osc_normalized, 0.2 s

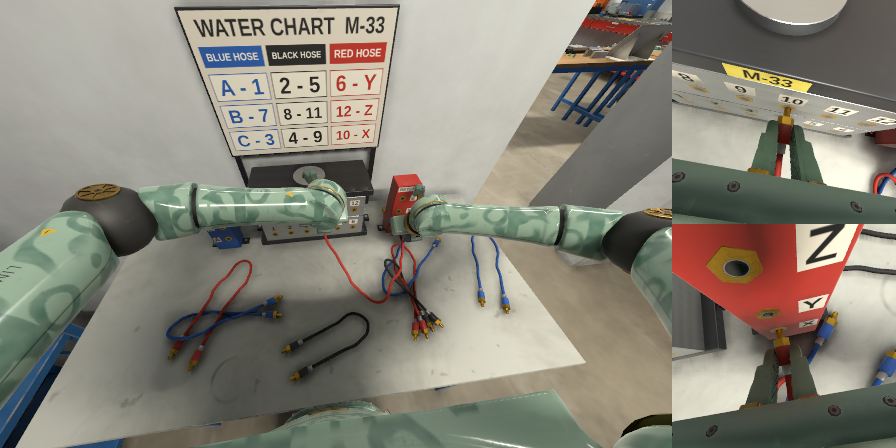R 553 -255 57, 54 0 -84, 1 -100 1, 14. L 554 -21 133, 59 -1 -81, 0 -100 1, 14. Base. Camera 134 -9 581, 66 -8 -75, -12 -99 0

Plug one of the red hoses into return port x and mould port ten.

[0.033, -0.002, 0.001, 0.000, 0.000, 0.000, 1.00, 0.032, 0.004, 0.003, 0.000, 0.000, 0.000, 1.00, -0.002, -0.001, 0.000]
